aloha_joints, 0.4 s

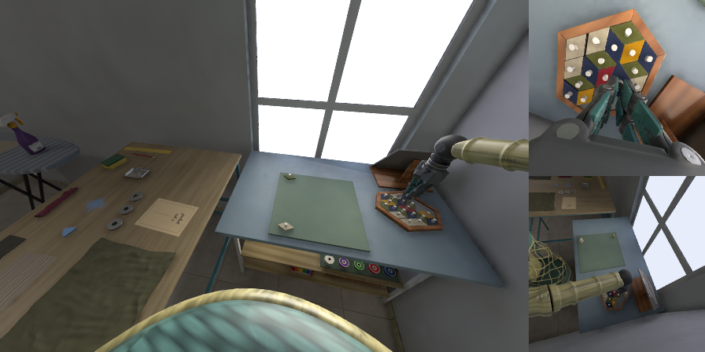R joints 114 34 42 77 120 64 -90, 892 -308 98, 0 1 -100, 88 47 1, 9. Torso joints 614. Camera 125 36 669, 67 33 -67, 45 -89 0
[1.994, 0.589, 0.740, 1.349, 2.102, 1.119, -1.579, 0.08, 0.614]

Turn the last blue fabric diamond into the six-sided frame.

[1.947, 0.640, 0.740, 1.259, 2.085, 1.131, -1.839, 0.00, 0.614]
